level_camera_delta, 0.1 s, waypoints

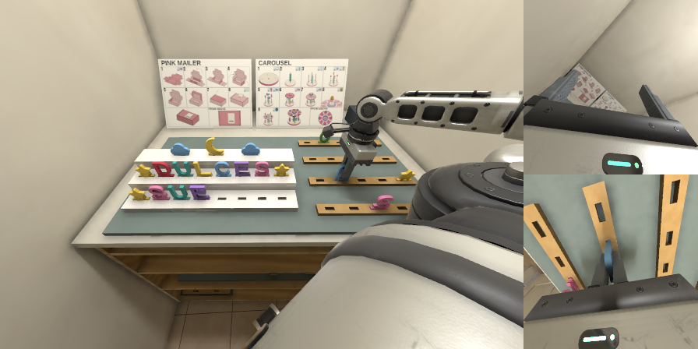R 259 373 398, 0 100 0, 0 0 100, 8. L -323 -328 195, -9 14 99, 81 -56 16, 110. Base. Head -38 44. Camera 436, 0 69 72, 100 0 0

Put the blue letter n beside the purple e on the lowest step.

R500500500500500501492 L500500501500500500500 B500500500 E502499
